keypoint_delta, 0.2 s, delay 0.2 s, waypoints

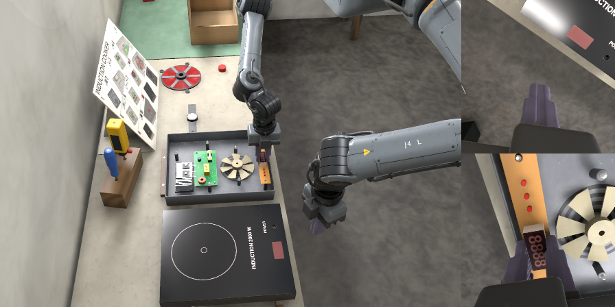R 98 1052 972, 1 100 0, -100 1 -7, 19. L 200 886 593, 0 100 0, -47 0 88, 0. Base. Camera 1900, 0 73 68, 100 0 0

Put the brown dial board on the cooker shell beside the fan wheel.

R501507500480501500518500502 L501500500499500501498500501 B500500500
